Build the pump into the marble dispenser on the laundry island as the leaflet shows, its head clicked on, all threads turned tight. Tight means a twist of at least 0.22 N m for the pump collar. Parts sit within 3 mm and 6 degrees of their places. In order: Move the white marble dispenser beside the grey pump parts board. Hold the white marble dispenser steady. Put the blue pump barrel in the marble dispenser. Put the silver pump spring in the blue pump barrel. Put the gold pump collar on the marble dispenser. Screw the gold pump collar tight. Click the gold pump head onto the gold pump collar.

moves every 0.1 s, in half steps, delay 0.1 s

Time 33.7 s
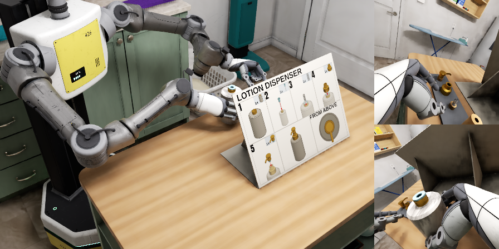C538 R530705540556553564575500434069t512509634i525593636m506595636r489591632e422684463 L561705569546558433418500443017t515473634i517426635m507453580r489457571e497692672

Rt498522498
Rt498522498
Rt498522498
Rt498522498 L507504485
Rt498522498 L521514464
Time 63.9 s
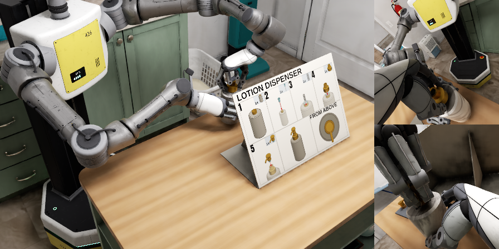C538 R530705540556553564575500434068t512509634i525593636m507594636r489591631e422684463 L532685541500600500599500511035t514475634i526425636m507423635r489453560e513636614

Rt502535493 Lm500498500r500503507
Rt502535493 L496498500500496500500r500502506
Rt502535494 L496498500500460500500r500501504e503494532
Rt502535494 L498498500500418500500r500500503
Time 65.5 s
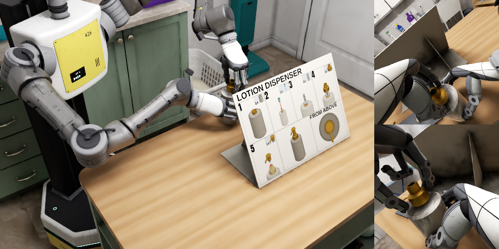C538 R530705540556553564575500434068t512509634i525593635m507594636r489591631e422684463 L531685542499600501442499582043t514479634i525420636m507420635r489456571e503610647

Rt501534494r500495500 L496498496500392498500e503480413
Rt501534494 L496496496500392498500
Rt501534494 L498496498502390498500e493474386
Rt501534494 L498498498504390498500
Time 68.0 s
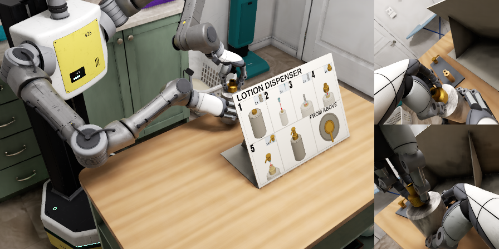C538 R530705540556553564575500434068t512509634i525593635m507594636r489591631e422684463 L531685541500600501406500467029t515473634i526428635m506427635r489456565e501604614

Rt501535494i498481498 L498498500498608500500t501481495r500499497e513524607
Rt501535494i498480498 L498498502498610500500t501483496i498510498m500506498
Rt501535494 L496498500498610500500t501483496r500499498
Rt501535494 L498498500498608500500t501483496e500524576
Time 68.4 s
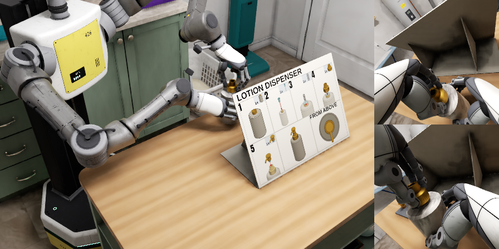C538 R530705540556553564575500434068t512509634i525593635m506594636r489591631e422684463 L531685541500600501410499543029t515473634i526427636m506427635r489455561e504608636

Rt501535494i498481498 L498498502498606502500t501484496r499498499
Rt501535494 L498498500498596502500t500485496i499510497m500505498
Rt501535494 L498498500496584500500t500486496
Rt501535494 L500498500498580500500t500486497e516538501
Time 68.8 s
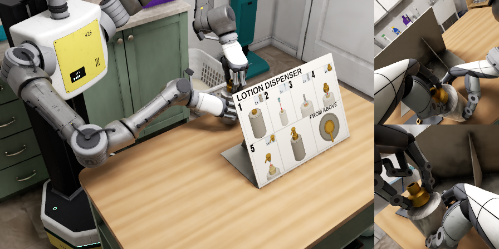C538 R530705540556553563575500434068t512509634i525593635m506594636r489591631e422684463 L531685541500600501461499592030t515473634i526427636m506427635r489453560e503611648

Rt501535494 L500498500500584500500t500484496m500506498e536582495
Rt501535494 L498498500500592502500t501480495i498512497m500508498e543602480
Rt501535494 L498498502500600502500t501480495
Rt501535494 L498498500500606502500t501481495
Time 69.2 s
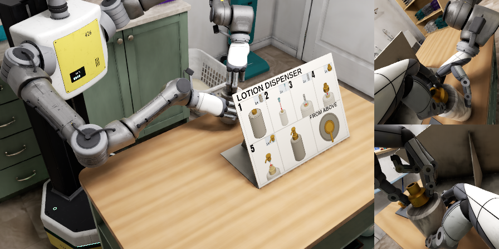C538 R530705540556553563575500434068t512509634i525593635m506594636r489591631e422684463 L532685541501600500522499597029t515472634i526427636m507427635r488453560e508623648

Rt501535494 L498498498500608502500t500483495m500508497e526552400
Rt501535494 L498498498500610502500t500485496i499512497m500507497
Rt501535494 L496498498502610502500t500486496i499511497
Rt500535494 L496498498504608502500t500486496e497512366
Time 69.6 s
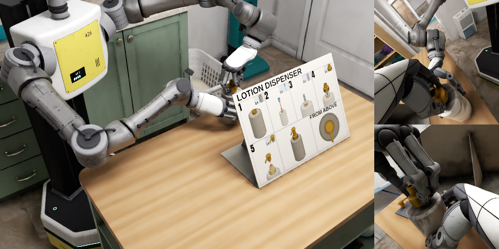C538 R530705540556553563575500434068t512509634i525593635m506594636r489591631e422684463 L532685541501600498584500554029t515472634i526427636m507426635r488453560e513635631

Rt500535494 L496498500504578500500t500486496m500506498
Rt500535494 L496496500502538500500t500484496i498511497m500507498
Rt500535494 L496496502502510500500t500482495i498512497m500508497
Rt500535494 Lt500481495
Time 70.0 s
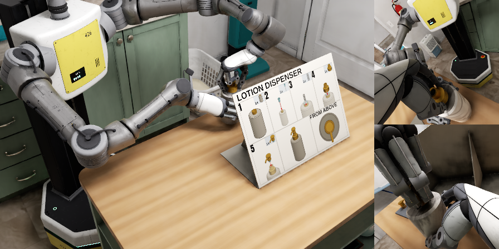C538 R530705540556553563575500434068t512509634i525593635m506594636r489591631e423684463 L532686541500600499599501511030t515473634i526427636m507427635r488453560e513636615

Rt500535494 Lt500483496i498511497m499507498
Rt500535494 Lt500492498i499505499m500503499
Rt500535494 Lt500501500i500499500m500499500
Rt500535494
Rt500535494 L498498500i500499500m500499500
Rt500535494 Lt500501500m500499500
Rt500535494 Lt500502500i500499500m500498500
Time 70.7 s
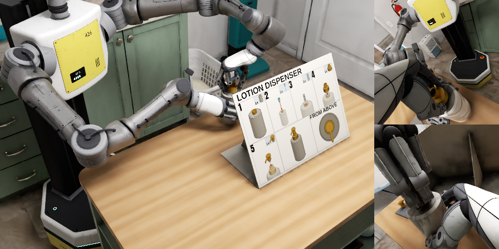C538 R530705540556553563575500434068t512509634i525593635m506594636r489591631e422684463 L532685541500600500599500511034t514475634i526425636m507424635r488453560e513636614

Rt500535494 Lt499505500i500494500m500495500r500501502
Rt500535494 Lt499504500i500493499r500502505
Rt500535494 Lt500502500i500496499r500501506
Rt500535494 Lr501501506
Rt500535494 L496498500500468500500i500501500r501501505
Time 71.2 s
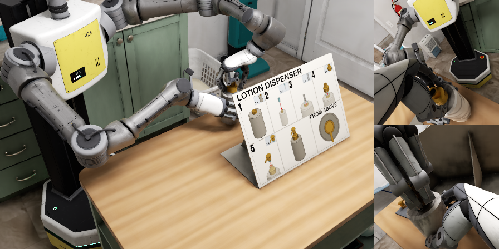C538 R530705540556553563575500434068t512509634i525593635m506594636r489591631e422684463 L532686541500600500599500511043t514478634i526419635m507420635r489455566e513636614

Rt500535494 L496498500500426500500r500502504e504488570
Rt500535494 L496496502500400500500r500501503
Rt500535494 L496496502498392500500
Rt500535494 L496496500498390500500e484464604
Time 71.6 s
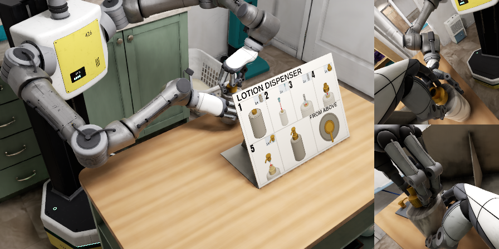C538 R530705540556553563575500434068t512509634i525593635m506594636r489591631e422684463 L532686541500600501580499560043t514478634i526420635m507420635r489456571e513633626

Rt500535494 L496496500498390498500
Rt500535494i499481499 L496496500496396498500
Rt500535494 L496498500496404498500e472442548
Rt500535494 L496498500496410498500e470432525
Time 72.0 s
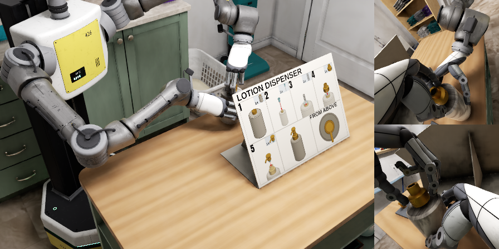C538 R530705540556553563575500434068t512509634i525593635m506594636r489591631e422684463 L532686541500600501516499599043t514478634i526420635m507420635r489456571e509624645

Rt500535493 L494496498498414498500
Rt500535493 L492496499498416500500
Rt500535494i498481498 L494498498498412498500e493478487
Rt500535494 L496500500498404498500
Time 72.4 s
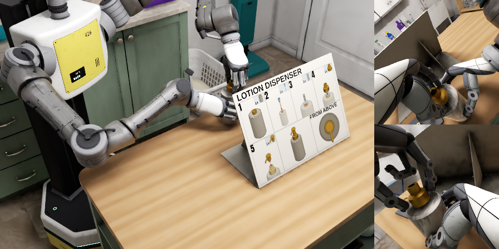C538 R530705540556553563575500434068t512509634i525593636m506594636r489591631e422684463 L532685541499600501455499590043t514478634i526420635m507420635r489456571e504613649

Rt500535494 L496498498498398498500e506488447
Rt500535493 L496498496500392498500
Rt500535493 L498496496502390498500e500474402
Rt500535493 L496498496502390498500
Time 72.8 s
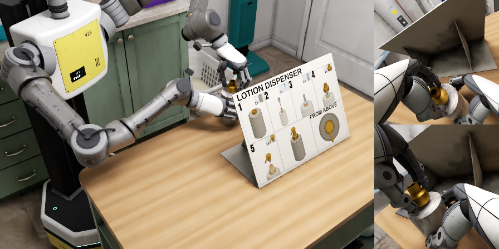C538 R530705540556553563575500434068t512509634i525593635m506594636r489591631e422684463 L531686541499600499407499536043t514478634i526420635m507420635r489456571e504609640

Rt500535493 L498498498502390498500
Rt500535494 L498498500504390498500e486486381
Rt500535494 L496496498504390498500
Rt500535494 L496496498504390500500
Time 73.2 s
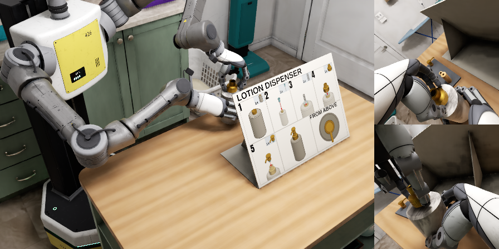C538 R530705540556553563575500434068t512509634i525593635m506594636r489591631e422684463 L532686541499600499409499459043t514478634i526420635m507420635r489456571e503605619

Rt500534494 L496498498504414500500e487510417
Rt499534494 L496498500504456500500
Rt499534494
Rt499534494i499482498
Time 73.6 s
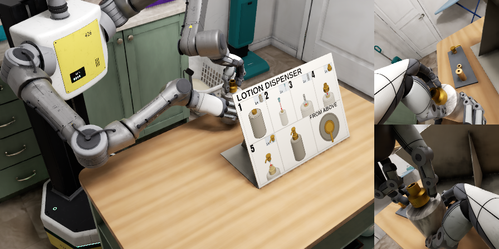C538 R530705540556553564575500434068t512509634i525593635m506594636r489591631e422684463 L532685541500600500439500421043t514478634i526420635m507420635r489456571e500605604

Rt499534494
Rt499534494 Lt500497500i500503500m500503500
Rt499534494 Lt501496500i500504500m500505500
Rt499533494 Li500504500m500505500
Rt499533495m500490499 Lt501497500i500504500m500505500
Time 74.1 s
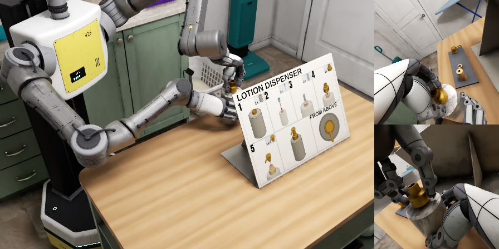C538 R530705540556553564575500434068t512509634i526593635m507594636r489591631e422684463 L532685541500600500439500421038t514476634i526422635m507422635r489456571e500605603

Rt499533495 Lt500497500i500504500m500504500
Rt499533495i498483499 Li500504500m499500500
Rt499533494 Lt500496499i500501500m500503499
Rt499534494i498482499 Lt501486497i499505499m500508497r500500497
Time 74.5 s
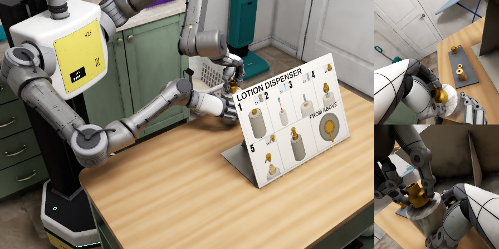C538 R530705540556553564575500434068t512509634i525593635m507594636r489591631e422684463 L532685541500600500439500421032t515474634i526427635m507425635r489456571e500605603

Rt500535494m500489499 Lt502478494i498509498m500512496
Rt500535494i499481498 Lt501480494r500500497
Rt500535493 L498498500500524500500t501479494i499510497m499512496r500500497
Rt500535493 L498498500500566500500t501481495i499509498m500511497r500500497
Rt500536493i498481498 L498498502498596500500t501482496r500500497e515498579
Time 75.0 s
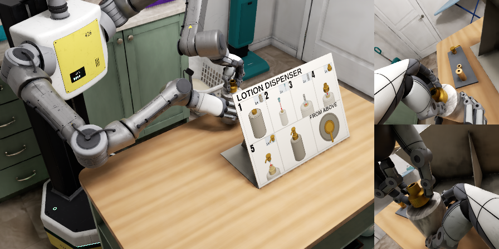C538 R530705540556553564575500434068t512509634i526593635m507594636r489591631e422684463 L531685541500600500434500425029t515472634i525427635m506427635r489456567e500605604

Rt500535494 L498500504498606500500t501480495r500499497
Rt500535494 L498500502498610500500t501479494m499511496r500499497
Rt500535494 L496500500498610500500t501479494r500499497e515522607
Rt500535494 L496500500498610500500t501481495i499507498m500509497
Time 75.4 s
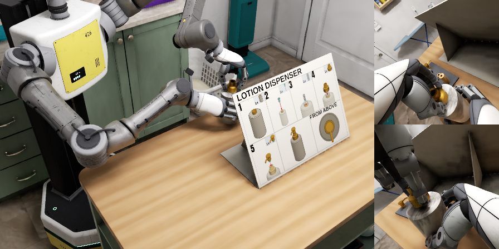C538 R530705540556553564575500434068t512509634i525593635m507594636r489591631e422684463 L532686541500600501401500487029t515473634i525428635m507428635r489455563e503606623

Rt499535494 L496500502498610500500t501483495r500499498e506528598
Rt499535494 L498500502498608500500t500484496i499506498m500508497
Rt499535494 L498500502498606500500t500484496r500499499
Rt499535494 L498500502498600502500t500484496
